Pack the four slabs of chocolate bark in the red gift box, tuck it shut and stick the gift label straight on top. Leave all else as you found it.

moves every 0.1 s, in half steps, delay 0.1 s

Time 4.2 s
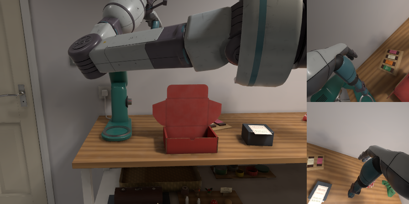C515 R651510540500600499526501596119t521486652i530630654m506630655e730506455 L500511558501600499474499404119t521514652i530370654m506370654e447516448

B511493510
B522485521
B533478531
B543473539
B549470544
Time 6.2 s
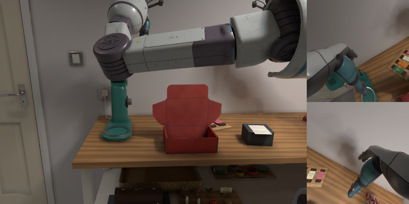C515 R637510587500600499497501600119t521486652i530630654m506630655e737506529 L487511561501600499503499400119t521514652i530370654m506370654e468516441

hold
hold
R490512499500494500500t500501500i500499500m500499500 L500512484502504499500t500499500i500501500m500501500e487468452
R478526499500486500500t500504501i500496501m500495500 L500526469502508499500t500496501i500504501m500505500e477418404
R474530495500484500500t500507501i500493501m500492500 L500528461502510499500t500493501i500507501m500508500e479372380
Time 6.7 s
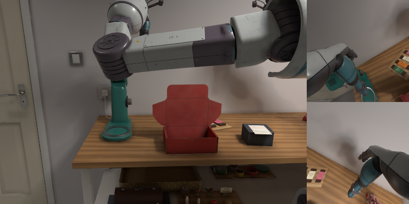C515 R636511587500600500494500600119t521487652i530629654m506630654e736507529 L487512559501600500501500400119t521513652i530371654m506370654e466509432

R476522491500486500500t500509501i500491501m500490500 L502522461503508498500t500491501i500509501m500510500e491354391
R480522494500486500500t500511500i500490500m500489500 L502520464505506497500t500489500i500510500m500511500
R480522498501486502500t500511500i500490500m500489500 L503522470505508497500t500489500i500510500m500511500
R479522501501488502500t500511500i500490500m500489500 L500520472t500489500i500510500m500511500
R476528498500486500500t500511500i500490500m500489500 L497528467502508496500t500489500i500511500m500511500
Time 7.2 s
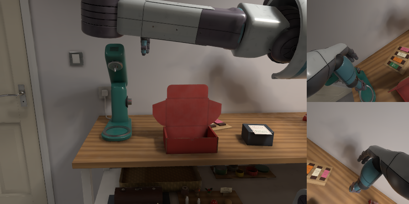C515 R630517586500600500482500598094t522501653i530615655m506616654e736511530 L487517551501600502494502400094t522499653i530385655m506385654e466483413

R460542496500476500500t500511500i500489500m500489500 L496544446504514495500t500489500i500511500m500511500
R445558491500468500500t500512500i500489500m500489500 L492562425509520495500t500489500i500511500m500511500
R439566488500464500500t500504500i500495500m500499500e485538498 L491576415509524495500t500490500i500510500m500510500
R439566488500462500500t500507500i500496500m500497500e484536496 L489584420510526494500t500494500i500504500m500502500
R438568490501460502500t500498500e482538497 L485590432510528494500t500502500m500501500
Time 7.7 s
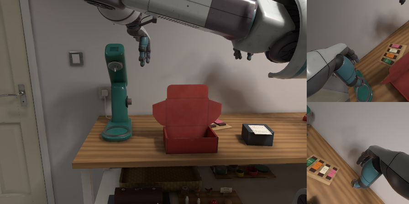C515 R618530584501600500458500591064t522516653i530600655m506601655e731519530 L486532535504600507478508403059t522482653i530403655m506403655e472469391

R437574492499460503500t500502500i500496500m500495500 L484600442509528495500t500501500i500502500m500502500
R436574494499462503500t500502500m500499500 L480604451509530495500i500501500m500501500
R436568494501462502500t501515499i500491499m500496499 L480604459509532495500t500488499i500508499m500503499
R437568489500462500500t500501500i500499500m500499500 L477606462510532494500t500499500i500501500m500501500
R438568490500462500500t499500500i500499500 L478608464510532494500t500498500i500501500
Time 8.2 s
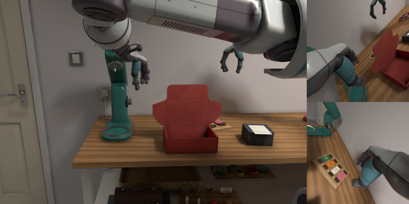C515 R603546582500600500432500573055t522521653i530595655m506598654e726528530 L483555522511598514456517412056t522481653i530405655m506404654e471478384

R437568489499462503500t499495500i500504500m500499500 L477606465510532497500t500503500i500497500
R439570492499462503500i500502500m500499500 L478606467510532497500
R439570492501462502500t500499500 L479602468510530497500
R438570493501462502500e452526501 L480596470510528497500
R435568490501462502500e449524500 L484576477506524499500
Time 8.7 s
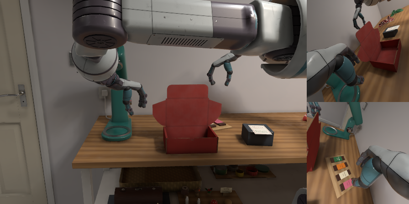C515 R588564579500600500411500546055t521520653i530596655m506596654e715537530 L478582514520596519435528429054t522479653i530405654m506405654e469491387

R437568489500462500500e444524501 L488552484504516500500
R439570488498462501500 L494526490
R439568492499462503500 L500508496500502500500
R438566490501462502500
R433568489500462500500
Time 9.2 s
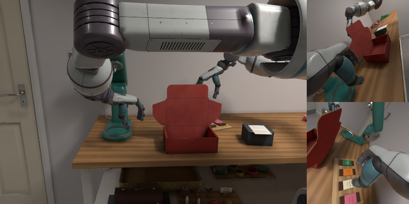C515 R571581576499600499401500513055t521520653i530596655m506596654e699544530 L475593510524595520427531439054t522479653i530405654m506405654e467495392

R426568489500462500500
R417566487501462502500e399506491
R414560484501464502500e398480498
R417548487503470501500e402456503
R434536491502478499500e418458503
